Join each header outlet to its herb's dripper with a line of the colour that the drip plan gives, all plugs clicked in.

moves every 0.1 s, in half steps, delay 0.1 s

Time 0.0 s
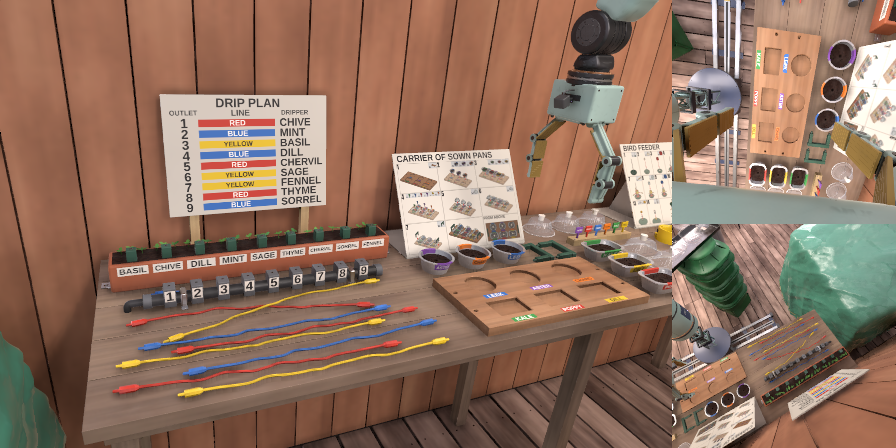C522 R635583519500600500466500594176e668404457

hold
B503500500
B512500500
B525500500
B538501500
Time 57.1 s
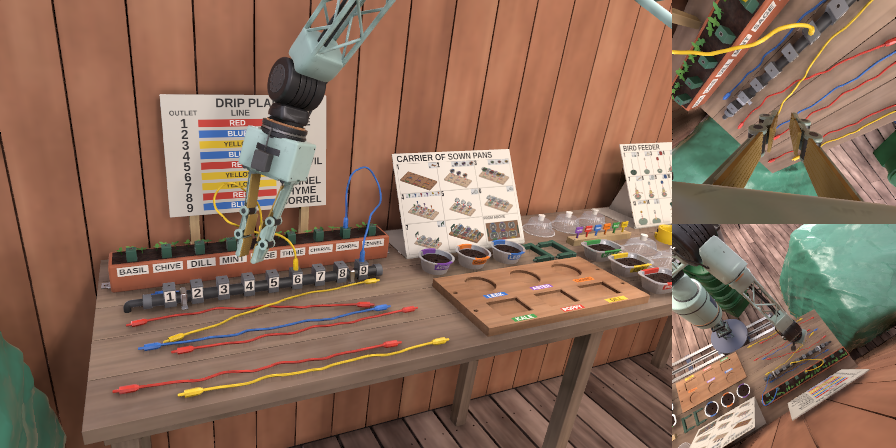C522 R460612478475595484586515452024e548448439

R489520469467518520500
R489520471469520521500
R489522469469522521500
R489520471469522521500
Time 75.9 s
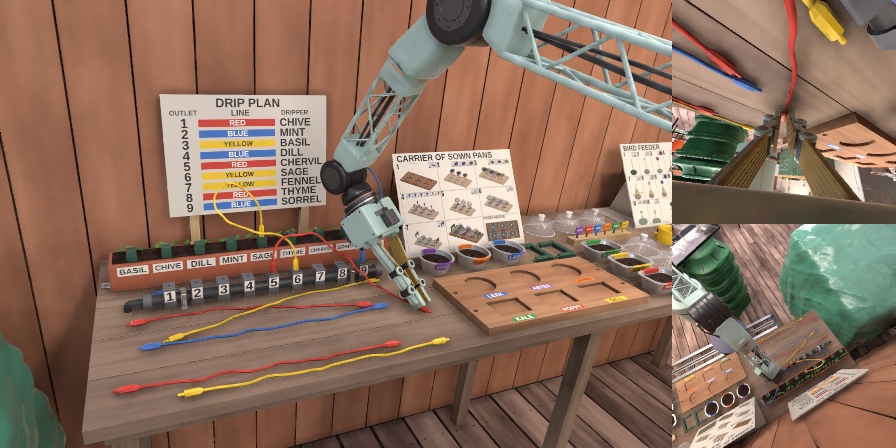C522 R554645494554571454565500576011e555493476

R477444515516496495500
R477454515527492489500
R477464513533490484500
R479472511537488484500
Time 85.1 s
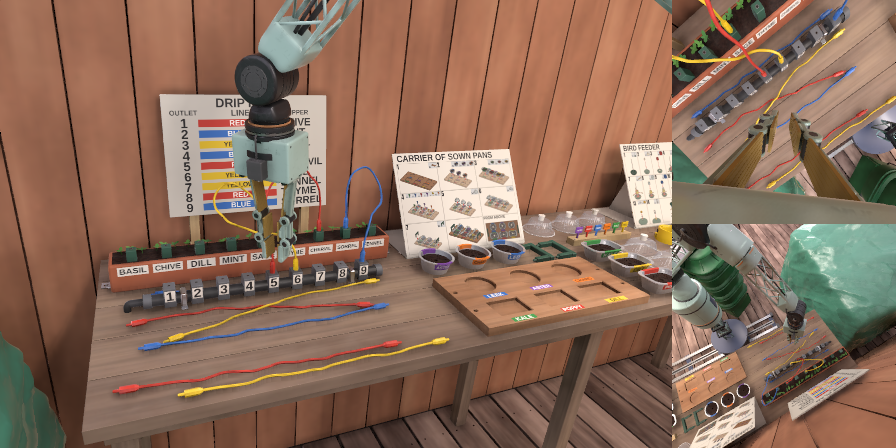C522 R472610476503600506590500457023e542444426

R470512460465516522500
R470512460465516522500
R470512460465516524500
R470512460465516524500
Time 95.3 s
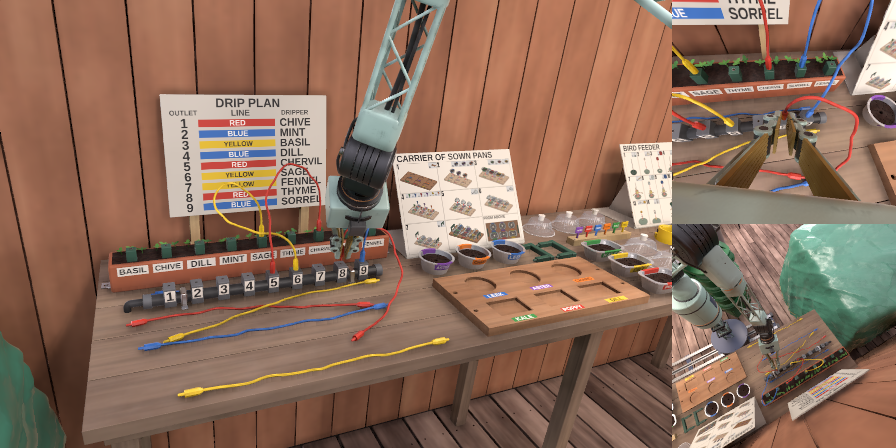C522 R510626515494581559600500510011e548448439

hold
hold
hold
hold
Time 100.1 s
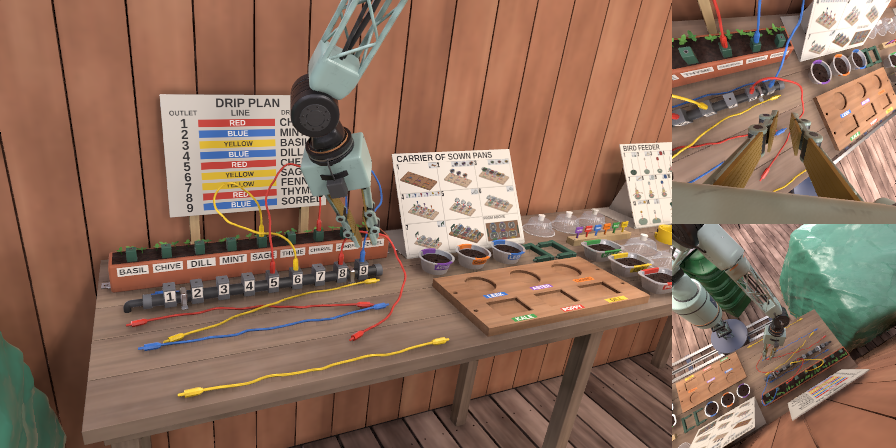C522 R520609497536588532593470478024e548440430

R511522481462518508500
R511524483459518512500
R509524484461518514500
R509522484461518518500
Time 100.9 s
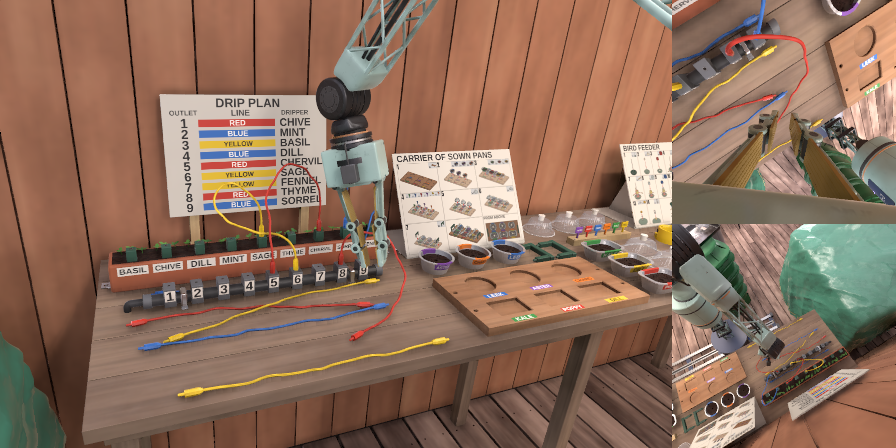C522 R525618489522595477591471471024e560449453

R507520488467518526500
R507520488469518528500
R507520488469518528500
R507518488471520529500
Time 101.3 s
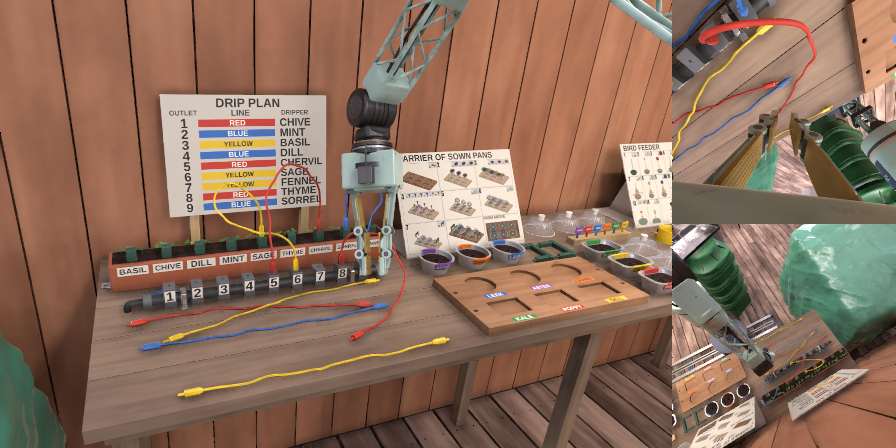C522 R526622486504589455592479466024e569454465

R504520490473522529500
R506516490474522531500
R506520492474522531500
R504518492476524531500
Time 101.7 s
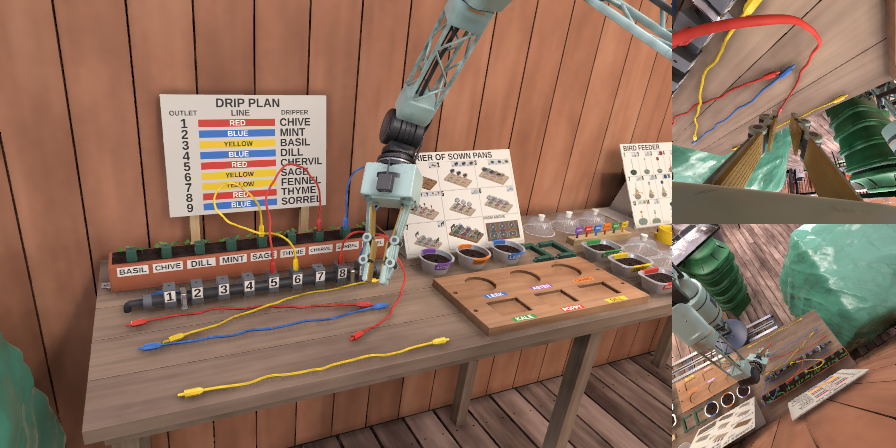C522 R527625484481578441590489457024e578462477

R507522488478526531500
R509526488479526529500
R511534485483522521500
R511540483487516513500
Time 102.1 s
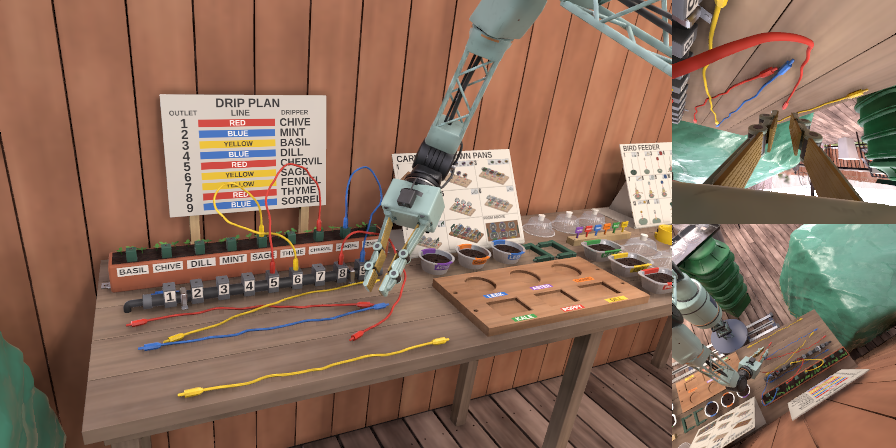C522 R529630481457563435583498444024e588471489

R509528484
R504512494
hold
hold
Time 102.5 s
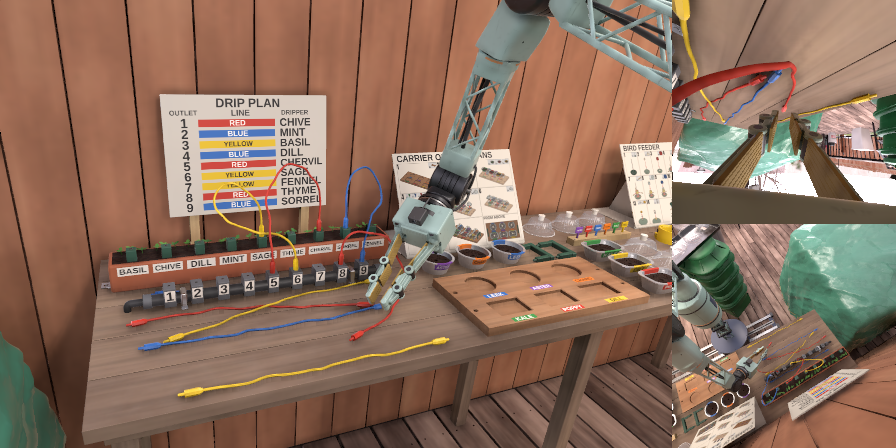C522 R530635479449556435579500438024e592478493

R487506485500502500500
R474508465500506502500
R462514450500510502500
R462518450500512500500
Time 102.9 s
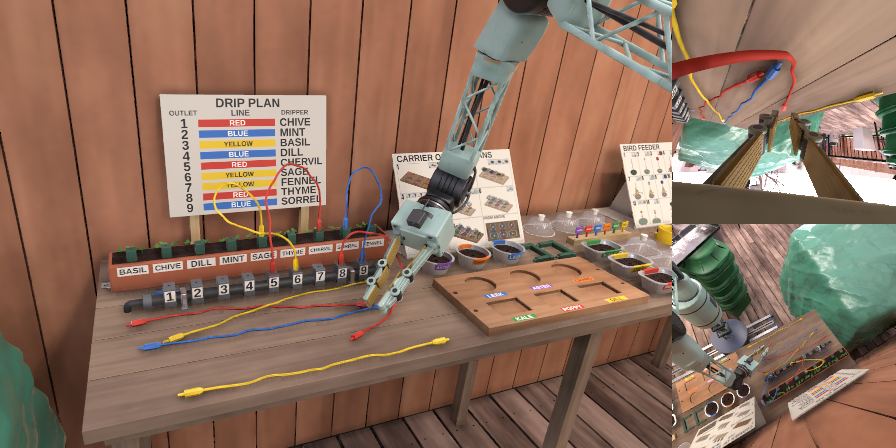C522 R528636475447556436578500437024e590478492

R468528460
R477534473500506500500
R489534485
R496526494
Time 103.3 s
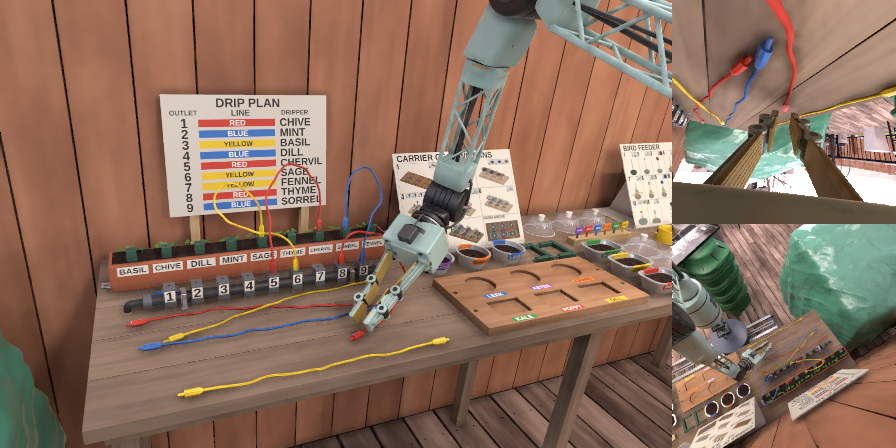C522 R521642466444556439574500432024e583481490

R498516500
hold
hold
R500498500502500500476
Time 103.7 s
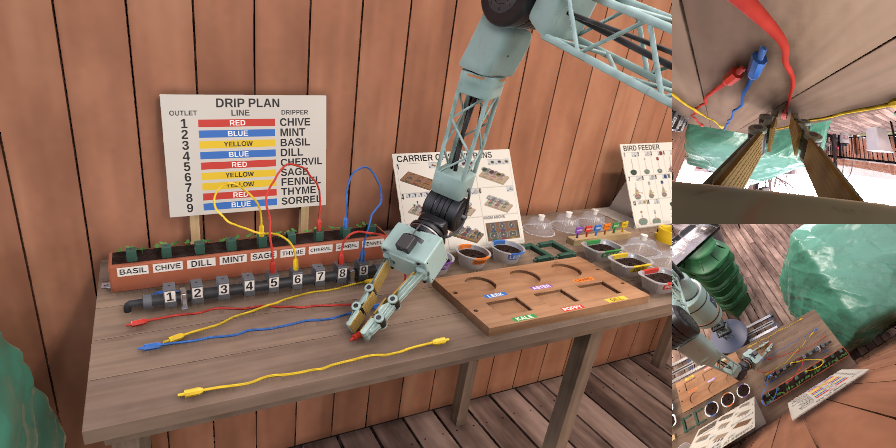C522 R520645466443555439573500432024e582484491

hold
hold
hold
hold
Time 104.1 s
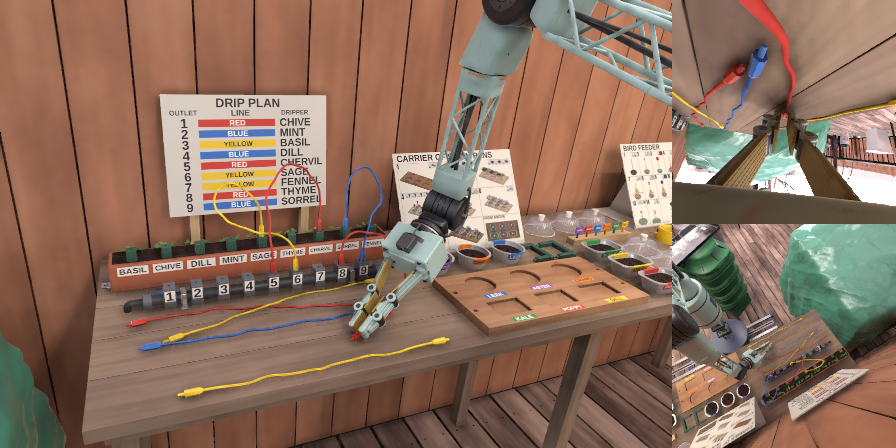C522 R520645466443556440573501432012e582484491

hold
hold
hold
R496476508
R489450517502496498500
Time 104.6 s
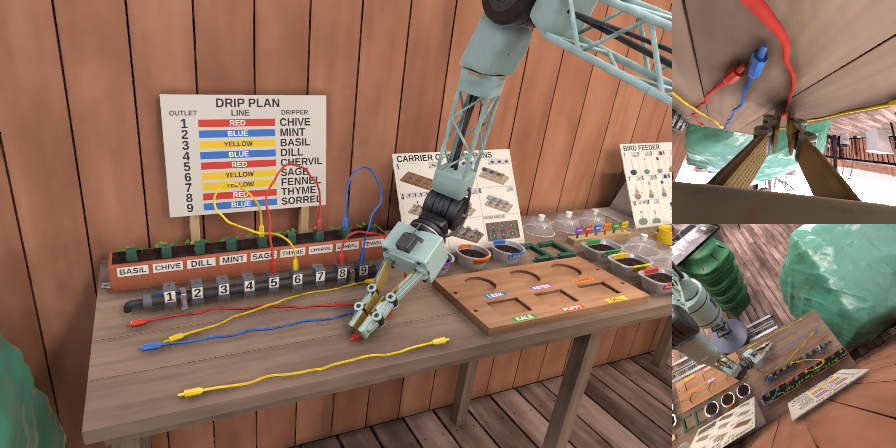C522 R520645466443556439573501432011e582484491

R485440525512486493500
R481450527519476487500
R481462525523472483500
R483472523525472481500
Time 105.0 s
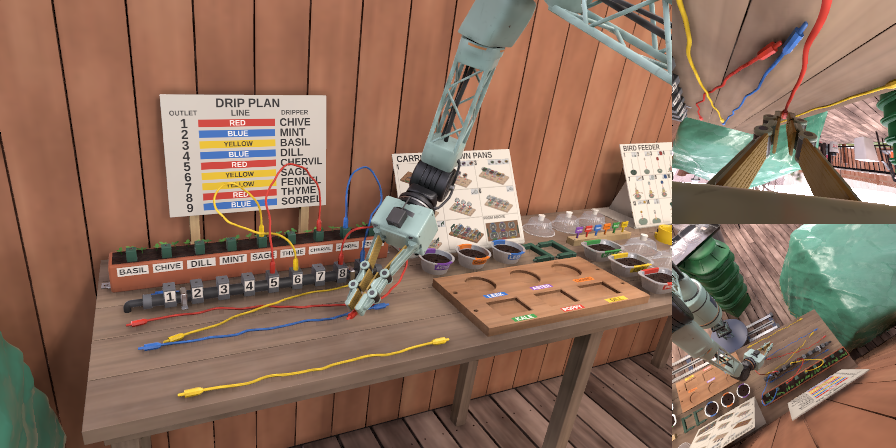C522 R517634471453564439580502440011e580472485

R483476521525474479500
R483478523527476479500
R483480525529476477500
R481480525531476479500
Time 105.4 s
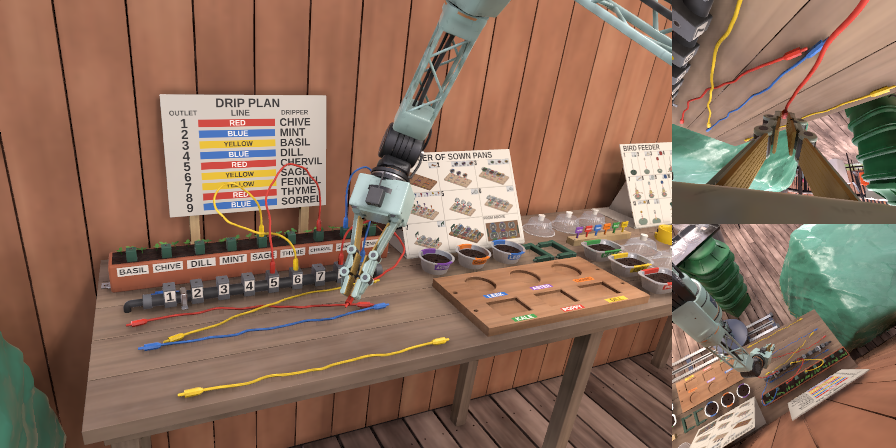C522 R514628476473579445590500456011e573462474

R479480525531478479500
R481480525533478480500
R481480529535480480500
R479482529535480480500
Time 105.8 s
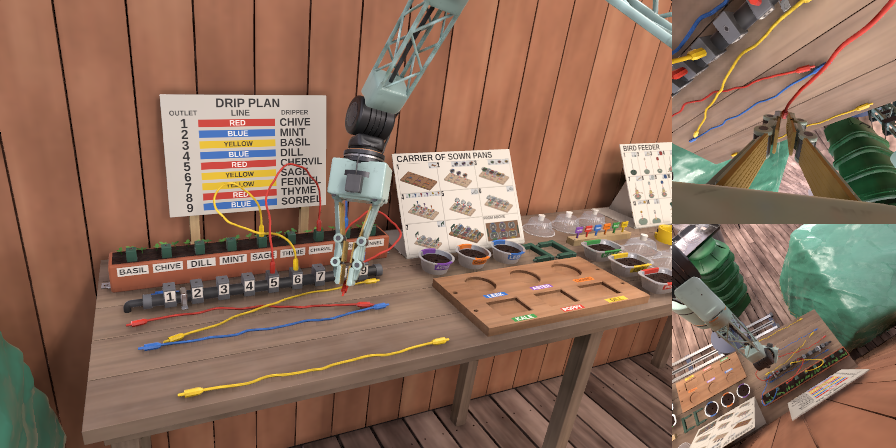C522 R510624481492591460595496470011e565454462

R477480529537480482500
R476480531537480484500
R476478531539482486500
R476478533539482488500
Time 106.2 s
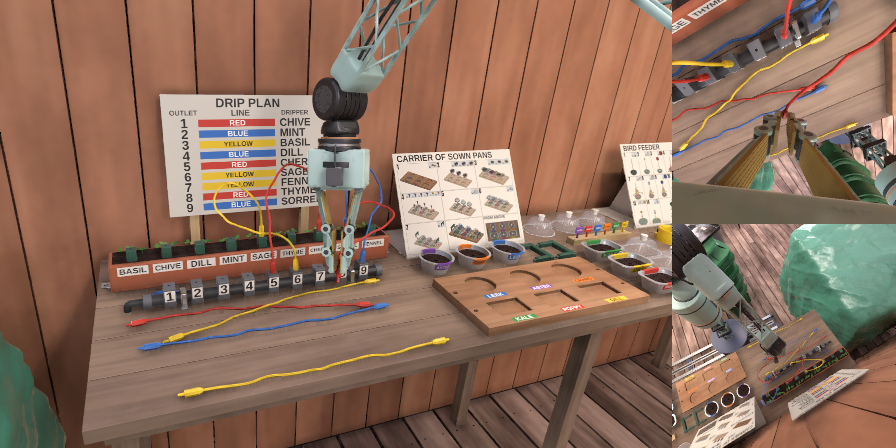C522 R505620487506598482598491482011e557448450

R474476533541482490500
R474476535541480490500
R472476537540480492500
R470474539540480496500
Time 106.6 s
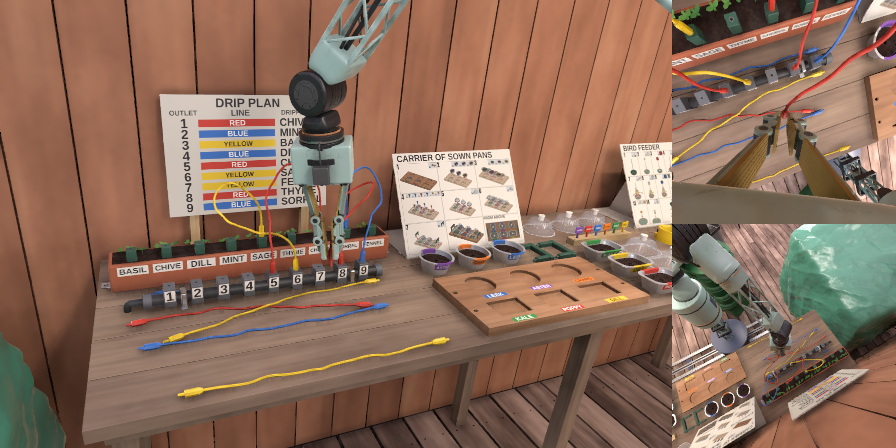C522 R500615494512599509599488492011e552444439

R468474542540480500500
R466474546538478502500
R464480548536478506500
R464486550532478508500
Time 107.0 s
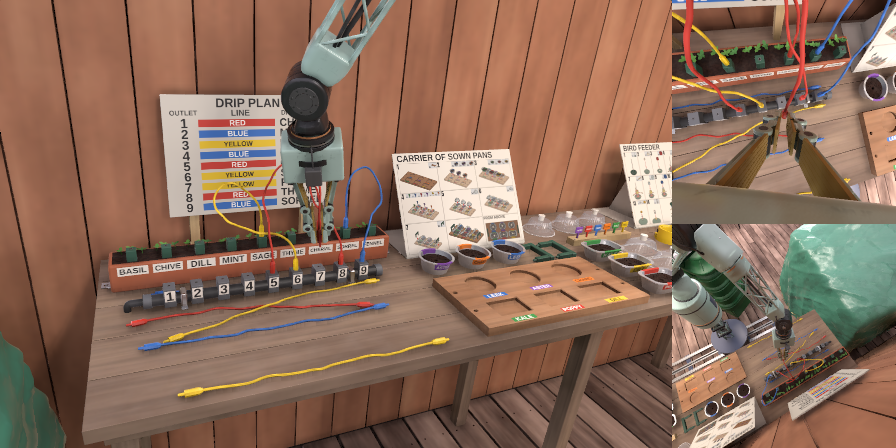C522 R494610504509593535599489504011e549440431

R465496550528478509500
R468510548521478511500
R470520549517480513500
R469524557515480513500
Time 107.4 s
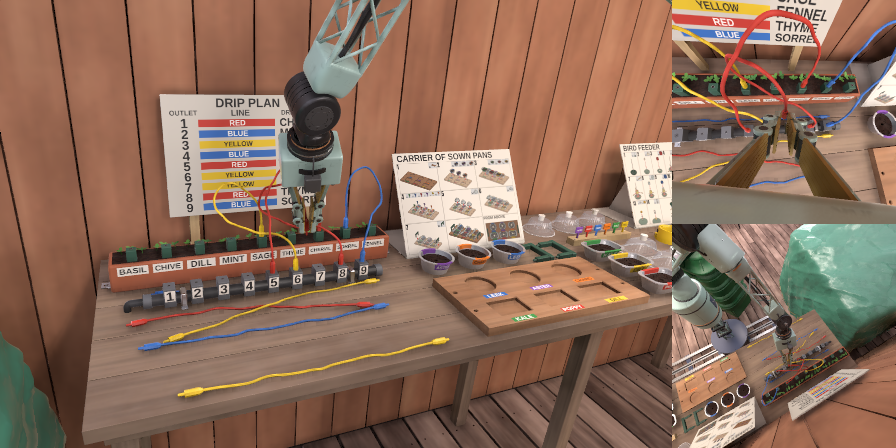C522 R487610514497587550598494517011e548441431

R467528570511482515500
R466524572507488512500
R473514563504494508500
R482502543
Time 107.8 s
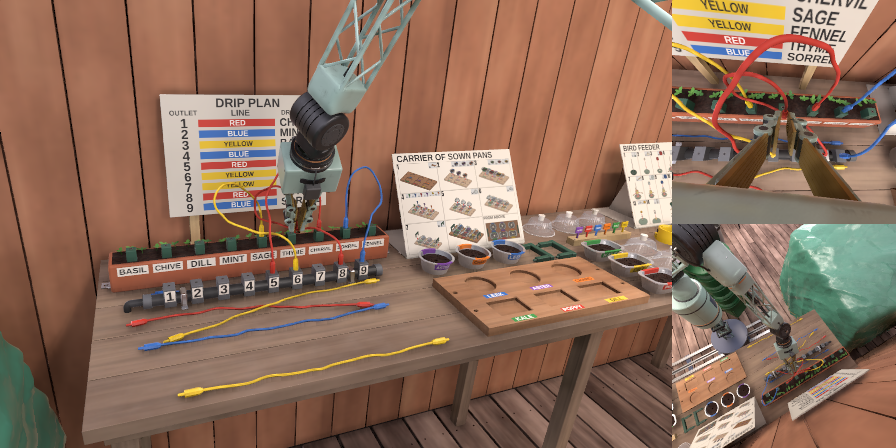C522 R481615528486583554597499526011e547448438

hold
hold
hold
hold
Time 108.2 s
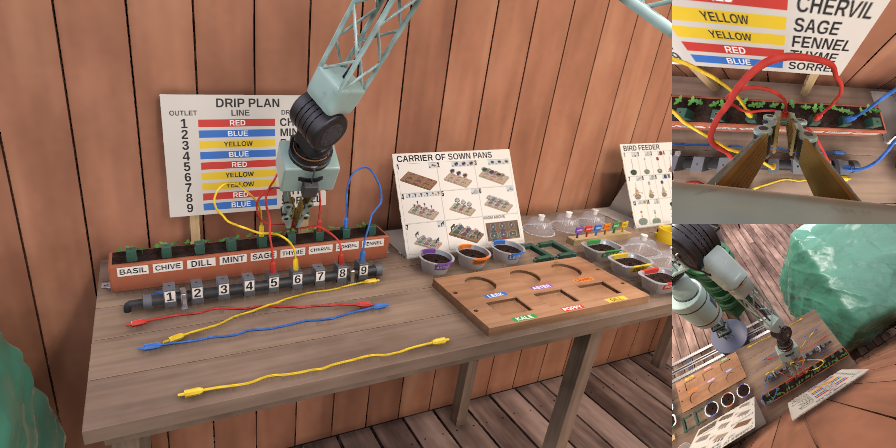C522 R479615531484582555596501527011e547451441

hold
hold
R502508500504500502500
R502516500506500504500
R498516504
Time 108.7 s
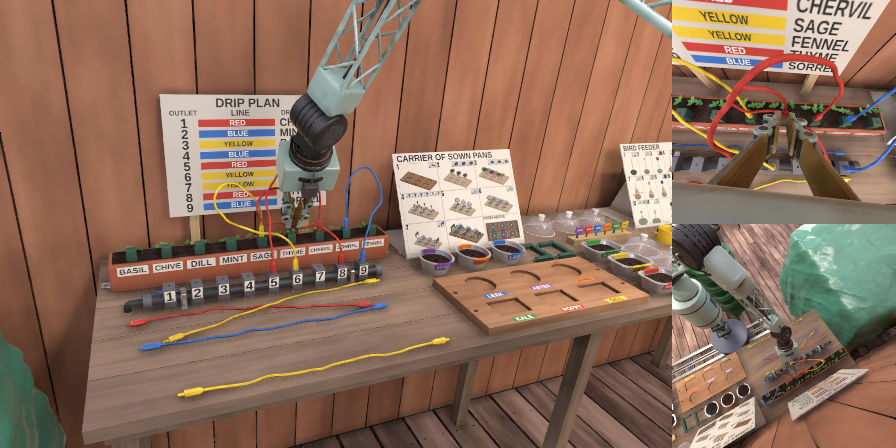C522 R479615531484582555596501527011e547451441

R496512506502500502500
R498506508
R498506508
hold
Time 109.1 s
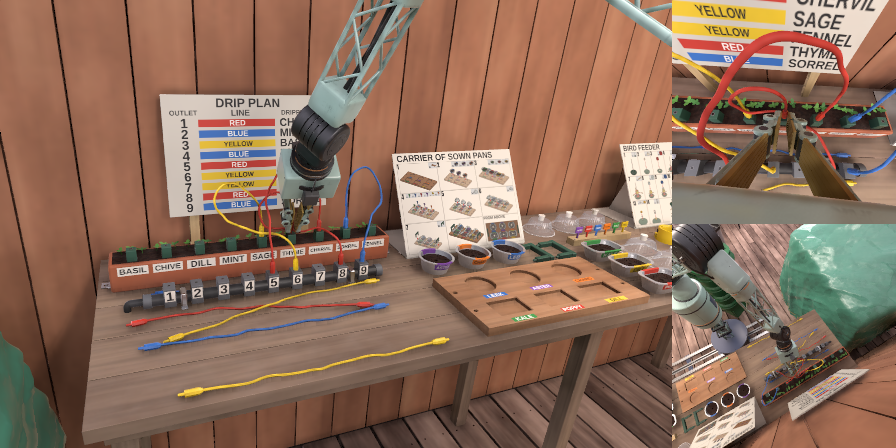C522 R479618532483580557596502526011e546453442

R500506504
R500510502
R500516500
R500526498
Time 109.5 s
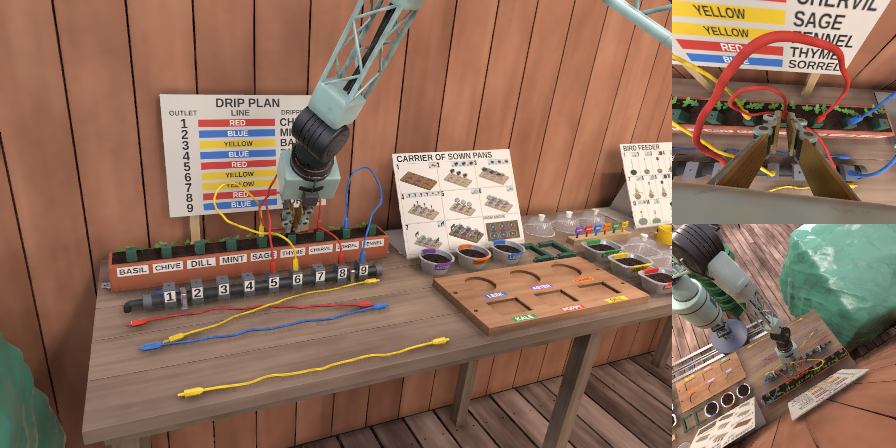C522 R478619533483580557596502527011e546454443

R500534498
R502530498
R502528498
R502518498
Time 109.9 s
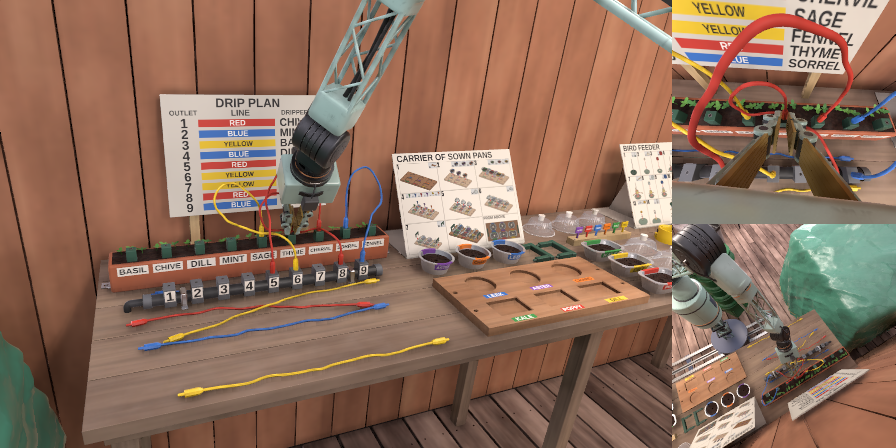C522 R478620533482578559596502526011e545456443

R502510498
R502508498
hold
hold
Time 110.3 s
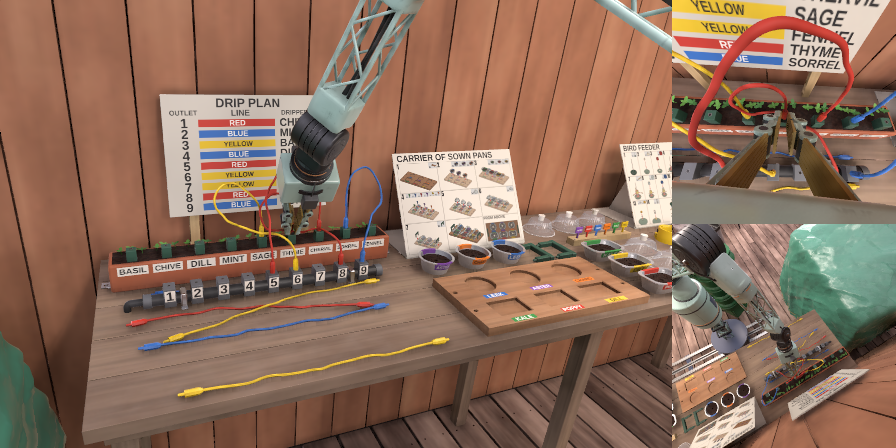C522 R478620533483580558596502526011e545455443

R500500500
R500492500
R500484500
R500478498
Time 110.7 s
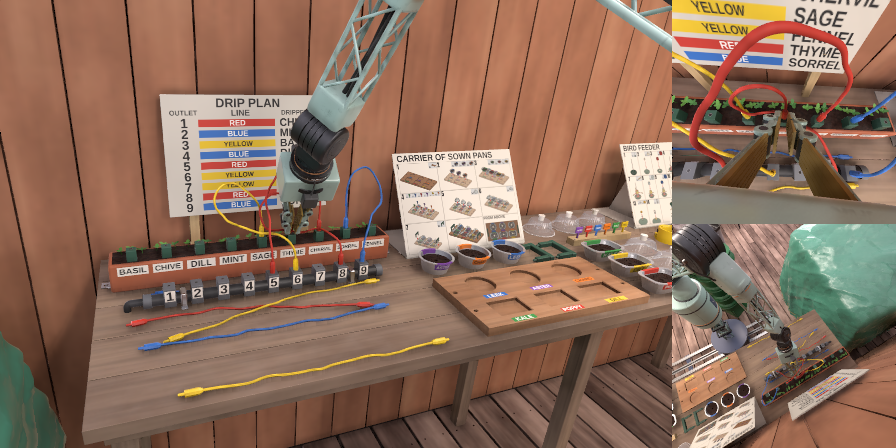C522 R478619533483580557596502526011e546454443

R502478494
R502484490
hold
hold
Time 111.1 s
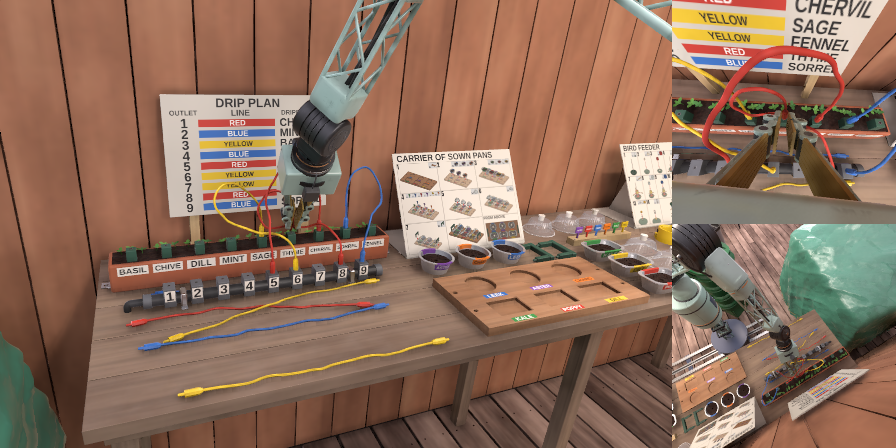C522 R479615532482580557596502527011e547451441

R500502500
hold
hold
hold
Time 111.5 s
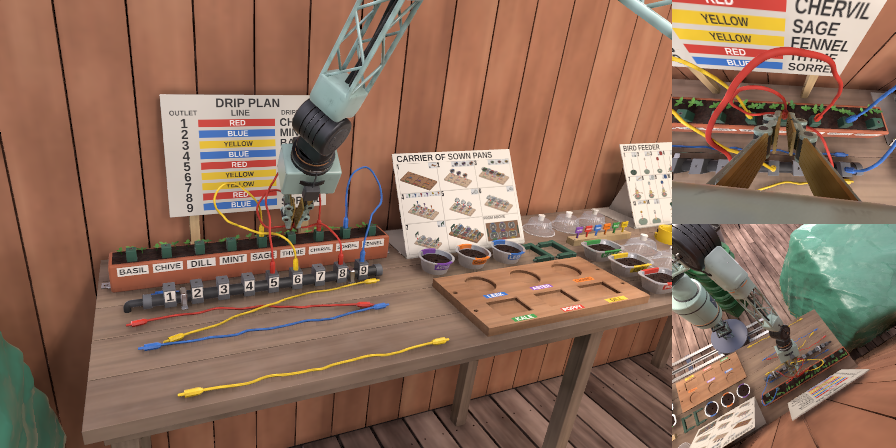C522 R479615531483580557596502527011e547451441

R500490502
R498478504
R498474506
R498476506
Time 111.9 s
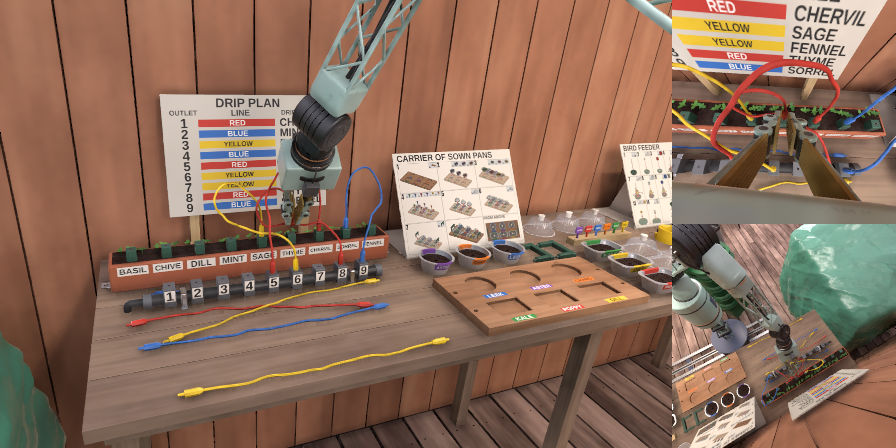C522 R479612532483580557596502527011e548449440

R500484504
R500492502
hold
hold
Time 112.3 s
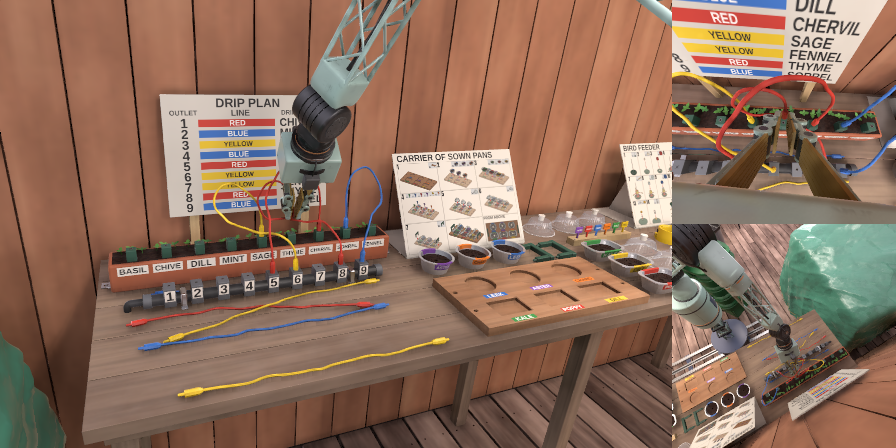C522 R478609533483580557596502527011e549447440

hold
hold
hold
hold
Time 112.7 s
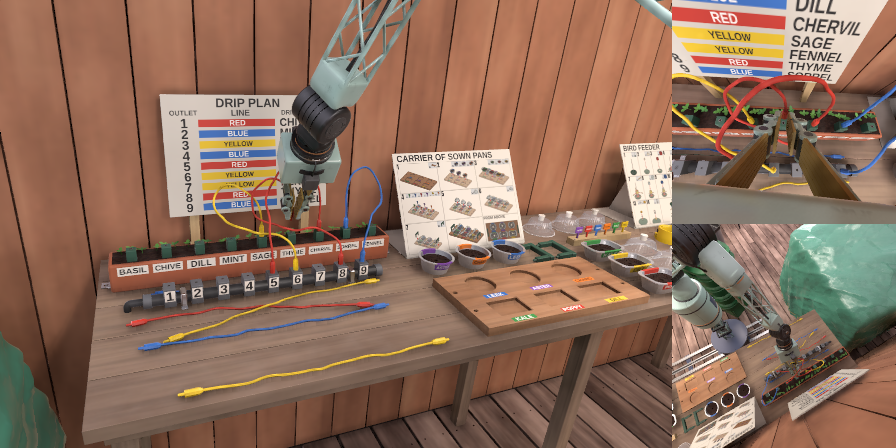C522 R478610533483580557596502527011e549448440

hold
hold
hold
hold
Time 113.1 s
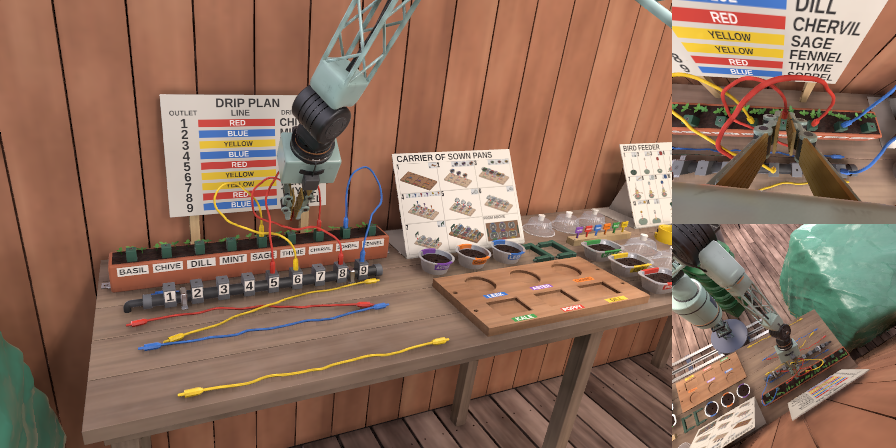C522 R478610533483580557596502527011e549448440

R500510498
R502522494
R502528494
R500524494
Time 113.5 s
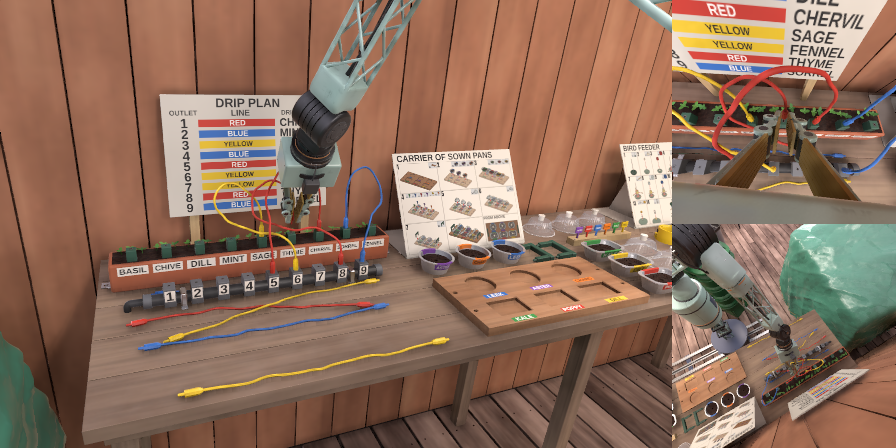C522 R479613532483580557596502526011e548449440

R500514496
hold
hold
hold
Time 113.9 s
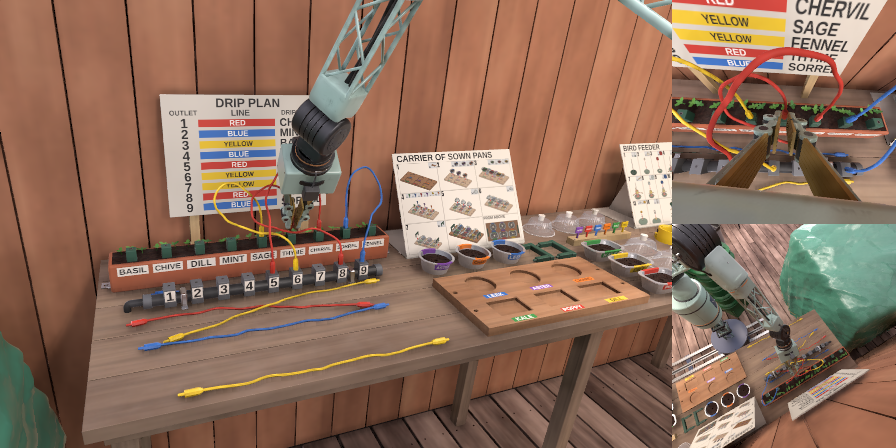C522 R479615531483580557596502527011e547451441

hold
R504510500506500502500
R502518498512500507500
R498518502
R496510506
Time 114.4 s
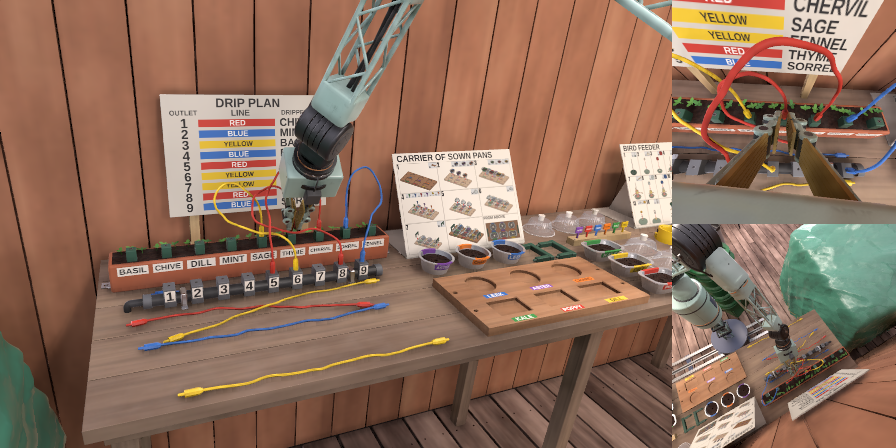C522 R479617531481578559596503527011e546452441

R498506506
R498506506
R498506506
R498506504
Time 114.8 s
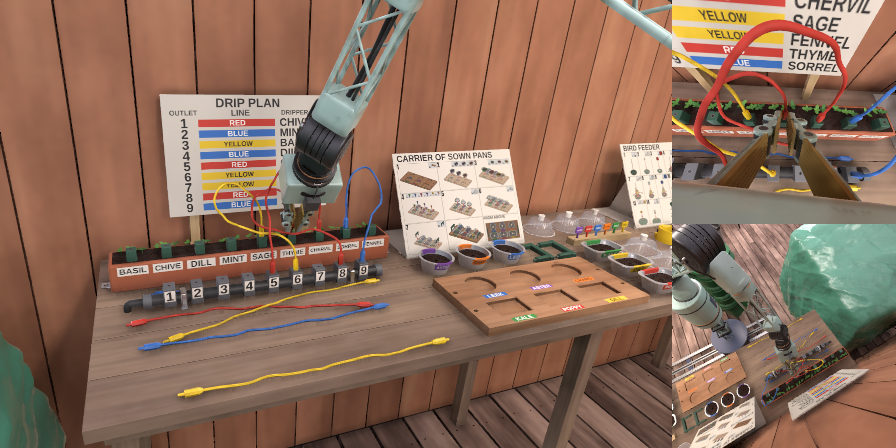C522 R479619532481577561596503527011e545454442

R498510502
R500518500
R500526500
R500532498
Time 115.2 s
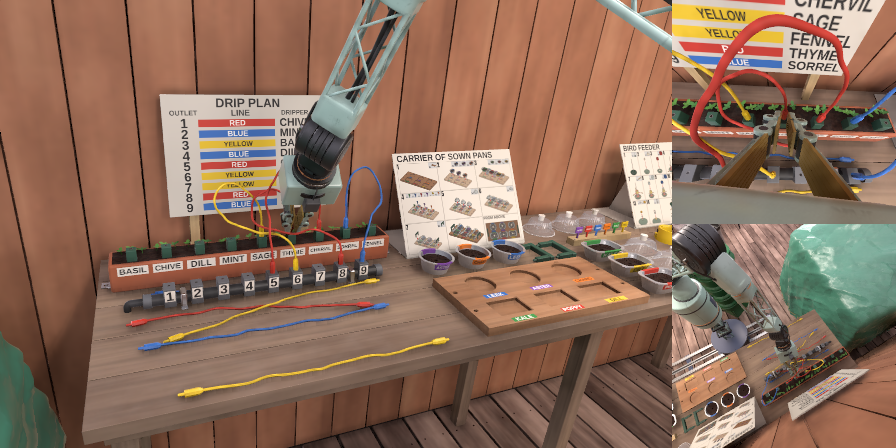C522 R479620533481577561596503527011e545455442

R500530498
R500522500
R500508500
R500500500
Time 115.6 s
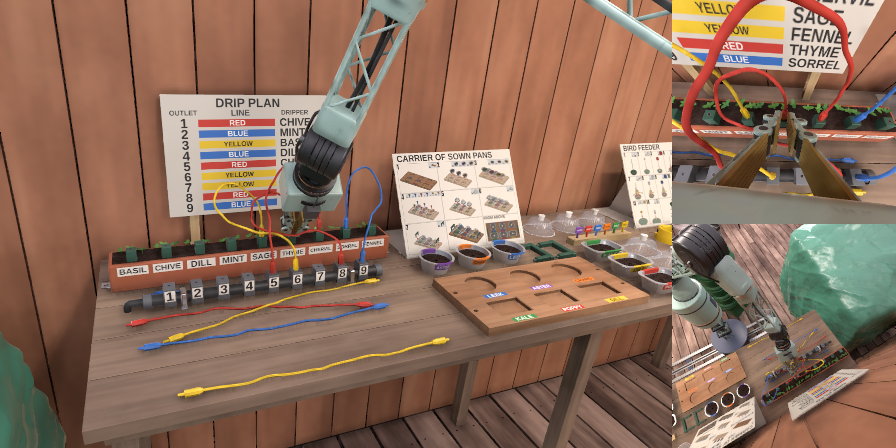C522 R479622533480575563596503527011e543457442

R500498500
hold
hold
hold
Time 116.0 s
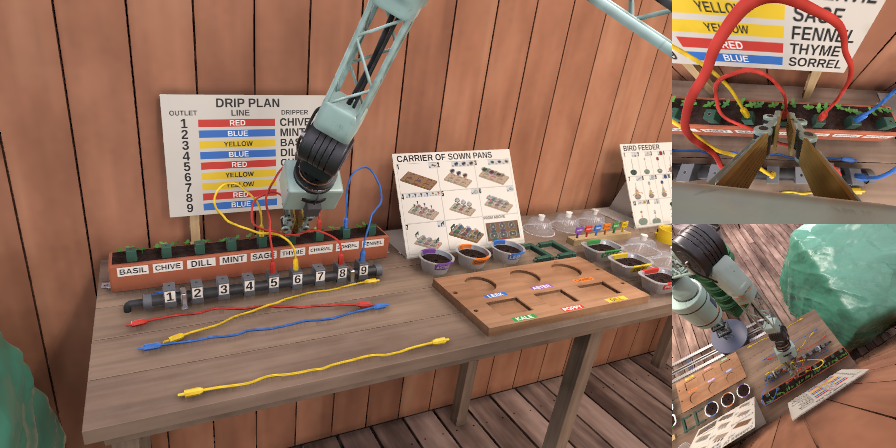C522 R479622533479576561596504527011e544456443

R498500500502500502512
hold
hold
R500498500500500500500
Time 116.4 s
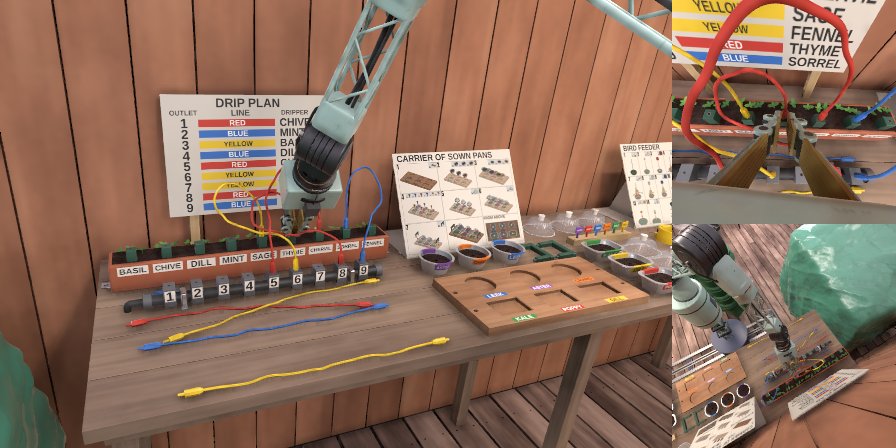C522 R479622533480577561596503527012e544456443

hold
R500500500
R502490492
R507470476
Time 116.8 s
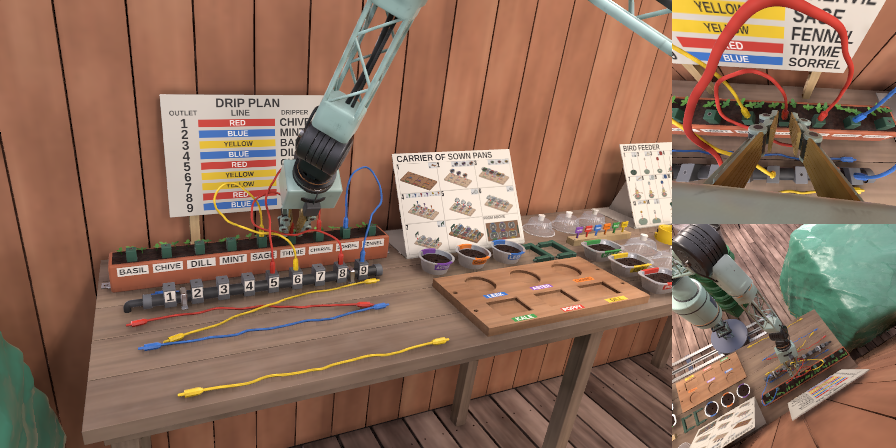C522 R479621533480576561596503527023e544456443

R516448459502498496500
R527440445503492488500
R531444443505488478500
R533454446507484472500
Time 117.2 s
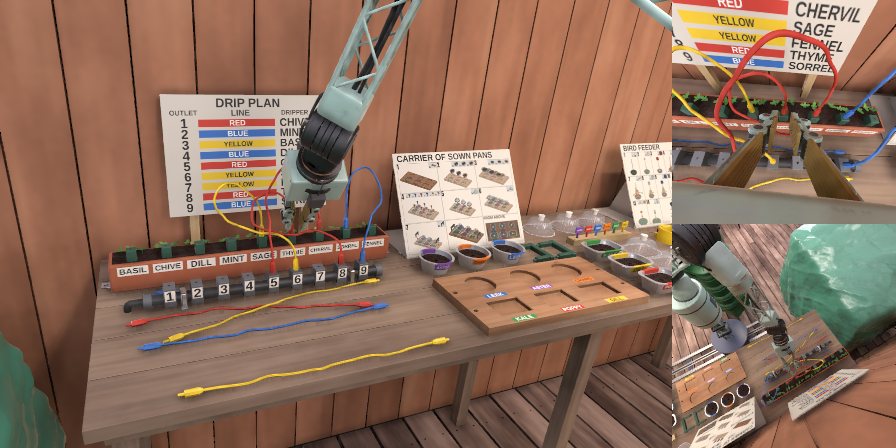C522 R482612525480576562595500530023e547447436

R530468451510484466500
R534478454508484464500
R536484454506484462500
R536490454506484462500
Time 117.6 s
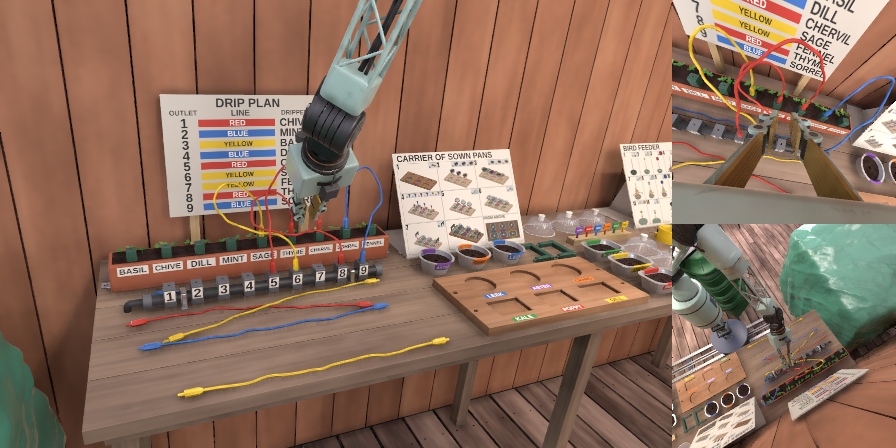C522 R488604514488575565589479541023e548438427

R536500456504486460500
R536504456502486460500
R536508458500486460500
R536512458498486462500
